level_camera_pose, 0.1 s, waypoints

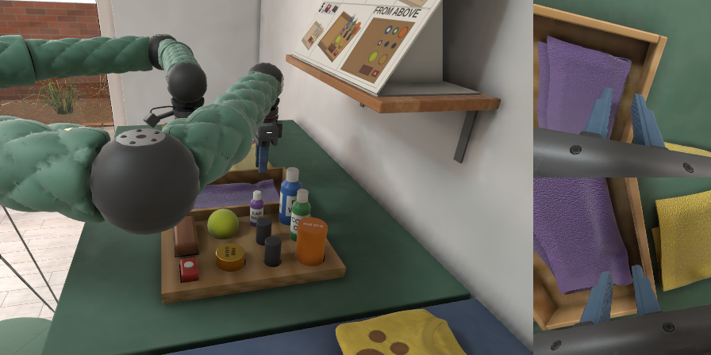R 2 384 854, 0 100 0, -23 0 97, 24. L -168 383 815, 0 100 0, -24 0 97, 24. Base. Camera 460, 2 44 90, 100 -4 0
R501596463500600500477500597024 L458596454500600500476500597024 B500500500

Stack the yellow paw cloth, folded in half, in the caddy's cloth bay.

R501596464500600500482500598024 L458596457500600500483500599024
